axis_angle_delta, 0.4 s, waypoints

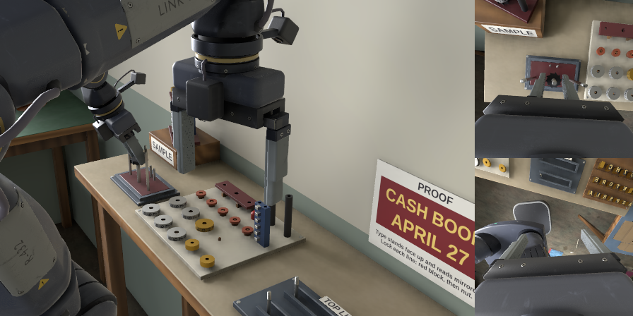R 232 -306 300, 0 0 -100, 0 -100 0, 110. L 556 210 72, 40 -14 -91, -32 -95 0, 33. Camera -198 -657 567, 72 56 -41, 62 -79 0

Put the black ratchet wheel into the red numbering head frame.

left position: 0.0 0.0 -4.6; rotation: -0.81 -0.32 0.50 0.1; gripper: 0.0
